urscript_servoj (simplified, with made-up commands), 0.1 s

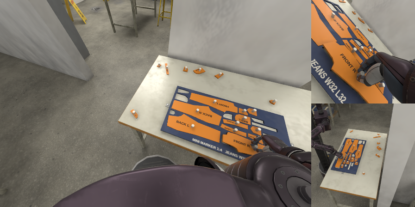R joints 82 141 -121 130 55 -23 22, 152 -450 843, 0 0 -100, 95 -30 0, 6, tips 13 28 104, 20 46 105, 6 47 106, -8 35 51, -18 33 47. Torso joints 637. Base. Camera 117 -13 1344, 53 -7 -85, -14 -99 0
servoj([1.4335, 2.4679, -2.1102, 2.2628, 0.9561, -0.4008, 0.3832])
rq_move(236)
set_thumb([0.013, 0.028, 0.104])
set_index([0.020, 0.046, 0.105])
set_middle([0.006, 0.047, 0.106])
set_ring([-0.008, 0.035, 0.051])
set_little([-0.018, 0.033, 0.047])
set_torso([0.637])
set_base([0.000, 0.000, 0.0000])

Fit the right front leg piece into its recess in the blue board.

servoj([1.4647, 2.4839, -2.1436, 2.2612, 0.8883, -0.3819, 0.4072])
rq_move(255)
set_thumb([0.013, 0.033, 0.103])
set_index([0.019, 0.045, 0.105])
set_middle([0.005, 0.044, 0.105])
set_torso([0.638])
